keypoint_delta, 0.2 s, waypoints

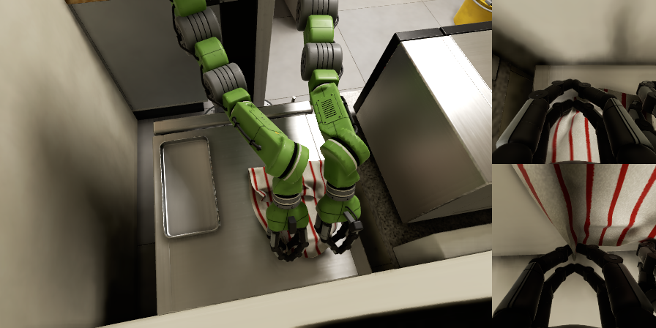R 103 684 104, 8 82 -56, 99 0 14, 0, tips 18 -5 148, 18 9 147, -18 5 147, -18 -5 148. L 221 684 121, 8 82 -57, -99 0 -15, 0, tips 18 2 147, 18 -7 149, -18 -8 147, -18 6 147. Base. Camera 743, 0 90 44, 100 0 0

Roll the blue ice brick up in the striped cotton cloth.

R497469520501500499501500499t500519490i500473486m500474485r500525486 L497469519500499500500499500t500467475i500549459m500545464r500455463 B500500500
